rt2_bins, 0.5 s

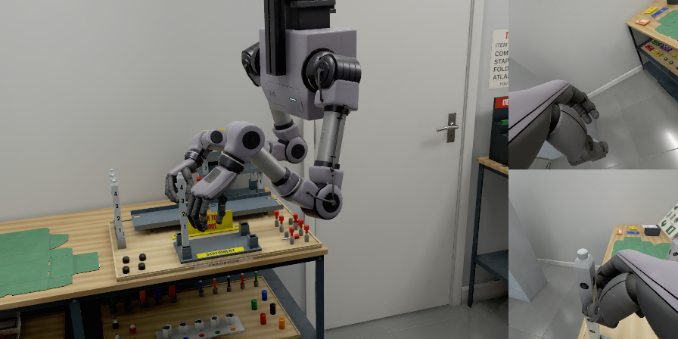R 376 -163 1073, 16 62 -77, 98 -22 3, 13, tips 15 33 124, 22 60 125, 5 61 125, -12 43 56, -28 40 51. L 480 310 1185, 0 0 -100, -100 0 0, 38, tips 15 -21 124, 23 -73 125, 5 -73 125, -13 -74 122, -34 -74 109. Base. Camera 977 1534 1738, -43 -85 -31, -88 47 -4

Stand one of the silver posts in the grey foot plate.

0 128 128 119 128 128 128 254 128 128 128 128 128 128 128 128 128 128 128 128 128 128 128 128 128 128 128 128 128 155 128 128 128 128 128 128 128 128 128 128 128 128 128 128 128 128 128 128
